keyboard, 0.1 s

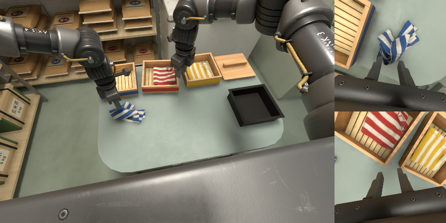R 65 536 511, 0 100 5, 63 -4 77, 34. L -222 572 370, 0 100 0, 44 0 -90, 37. Camera 681, 0 87 49, 100 0 0

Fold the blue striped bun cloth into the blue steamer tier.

R> d1 f1 s5 z3 L> d4 f2 e4
